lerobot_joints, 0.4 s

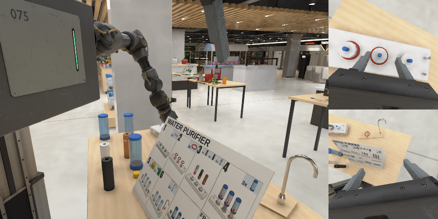R joints 105 33 -70 105 -84 14 -77, 538 -120 485, 21 46 -86, 91 -42 0, 110. L joints 23 97 -87 108 -4 -32 -47, 271 690 85, 36 37 -86, 72 -70 0, 70. Torso joints 845. Base. Camera 476 -378 480, -23 94 -26, 97 24 0
{"right_j1.pos": 104.8, "right_j2.pos": 33.5, "right_j3.pos": -69.6, "right_j4.pos": 105.0, "right_j5.pos": -83.6, "right_j6.pos": 14.1, "right_j7.pos": -76.5, "right_grip.pos": 100, "left_j1.pos": 23.1, "left_j2.pos": 97.0, "left_j3.pos": -87.0, "left_j4.pos": 107.6, "left_j5.pos": -4.0, "left_j6.pos": -32.3, "left_j7.pos": -47.4, "left_grip.pos": 64, "t1.pos": 844.8, "forward.pos": 0.0, "left.pos": 0.0, "turn_left.pos": 0.0}

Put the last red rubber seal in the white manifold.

{"right_j1.pos": 104.8, "right_j2.pos": 33.4, "right_j3.pos": -69.6, "right_j4.pos": 104.8, "right_j5.pos": -83.6, "right_j6.pos": 14.1, "right_j7.pos": -76.6, "right_grip.pos": 100, "left_j1.pos": 25.9, "left_j2.pos": 96.1, "left_j3.pos": -79.5, "left_j4.pos": 122.1, "left_j5.pos": -17.1, "left_j6.pos": -43.9, "left_j7.pos": -44.9, "left_grip.pos": 64, "t1.pos": 844.6, "forward.pos": 0.2, "left.pos": 0.0, "turn_left.pos": 0.0}
